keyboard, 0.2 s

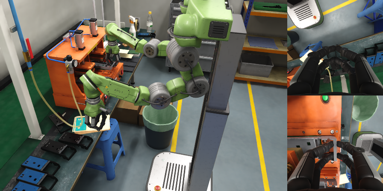R -201 835 1534, -1 100 0, 98 1 -22, 1, tips 18 -8 145, 18 9 145, -18 9 145, -18 -9 145. L -207 793 847, 0 100 0, -55 0 -84, 0, tips 18 8 146, 18 -5 146, -18 -6 146, -18 7 146. Base. Camera 1010, 1 58 81, 100 -2 0

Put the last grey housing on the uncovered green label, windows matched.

R> d1 f3 x1
